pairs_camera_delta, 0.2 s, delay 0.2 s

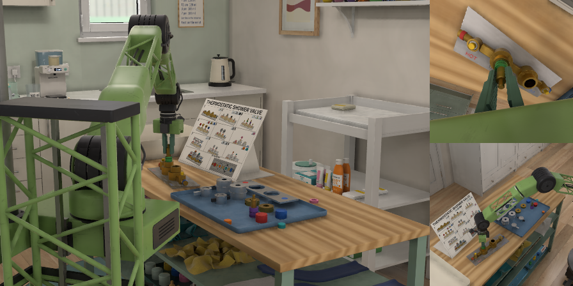R -182 45 2492, 0 98 20, 94 7 -32, 17. Base. Camera 628, 0 -98 -20

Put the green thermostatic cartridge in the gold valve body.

position x=+1 y=+2 z=+0 rotation rx=+0.0 ry=-2.3 rz=-1.0 grip=-8 | base forward=+0 left=+0 turn_left=+0.0
